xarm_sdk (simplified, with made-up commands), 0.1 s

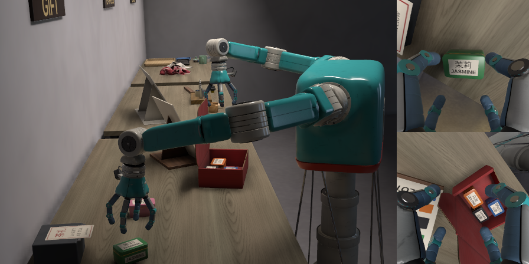R 477 -193 249, -7 6 -100, -35 93 9, 81, tips 0 -48 123, 47 0 123, 0 47 123, -47 0 123. L 473 617 98, 8 12 -99, 15 -98 -10, 82, tips 0 48 123, 48 0 123, 0 -48 123, -48 0 123. Base. Camera -129 1720 665, 33 -91 -26, -94 -34 -3
right.set_servo_cartesian([477.5, -192.8, 249.2, 175.0, -2.7, -158.9])
right.set_gripper_position(547)
right.move_thumb(0.0, -47.7, 123.1)
right.move_index(47.2, 0.0, 123.3)
right.move_middle(0.0, 46.8, 123.2)
right.move_ring(-46.9, 0.0, 123.2)
left.set_servo_cartesian([473.3, 616.6, 98.4, -174.0, -5.6, 8.0])
left.set_gripper_position(553)
left.move_thumb(0.0, 47.7, 122.9)
left.move_index(47.7, 0.0, 123.1)
left.move_middle(0.0, -47.8, 123.2)
left.move_ring(-47.7, 0.0, 122.9)
base.move(0.0, 0.0, 0.0)

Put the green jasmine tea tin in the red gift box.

right.set_servo_cartesian([477.6, -192.8, 249.1, 175.0, -2.7, -158.9])
right.move_thumb(0.0, -48.1, 123.1)
right.move_index(46.8, 0.0, 123.5)
right.move_middle(0.0, 47.2, 123.2)
right.move_ring(-47.3, 0.0, 123.2)
left.set_servo_cartesian([472.3, 622.1, 85.4, -173.9, -5.5, 8.8])
left.set_gripper_position(625)
left.move_thumb(0.0, 53.7, 122.9)
left.move_index(53.7, 0.0, 123.1)
left.move_middle(0.0, -53.8, 123.3)
left.move_ring(-53.7, 0.0, 122.9)
